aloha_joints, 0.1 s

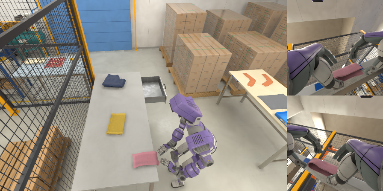R joints 4 17 -42 78 11 61 -11, 297 20 788, 81 54 -24, 20 14 97, 53, tips 15 13 125, 21 80 125, 4 81 125, -13 81 122. L joints -8 -1 9 81 143 -74 -145, 297 105 791, 81 -53 -25, -20 14 -97, 53, tips 15 -13 124, 21 -81 125, 4 -81 125, -13 -81 121. Torso joints 458. Base. Camera 557 722 2262, -8 -73 -68, -99 11 1
[-0.131, -0.016, 0.157, 1.422, 2.488, -1.295, -2.538, 0.55, 0.015, -0.013, 0.124, 0.021, -0.081, 0.125, 0.004, -0.081, 0.125, -0.013, -0.081, 0.121, 0.065, 0.288, -0.729, 1.369, 0.189, 1.059, -0.189, 0.55, 0.015, 0.013, 0.125, 0.021, 0.080, 0.125, 0.004, 0.081, 0.125, -0.013, 0.081, 0.122, 0.458, 0.000, 0.000, 0.000]

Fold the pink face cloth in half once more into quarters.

[-0.104, -0.022, 0.158, 1.376, 2.492, -1.319, -2.554, 0.57, 0.015, -0.011, 0.124, 0.021, -0.081, 0.125, 0.004, -0.082, 0.125, -0.013, -0.083, 0.121, 0.094, 0.256, -0.736, 1.306, 0.185, 1.098, -0.184, 0.57, 0.015, 0.012, 0.125, 0.021, 0.081, 0.125, 0.004, 0.081, 0.125, -0.013, 0.083, 0.122, 0.458, 0.000, 0.000, 0.000]
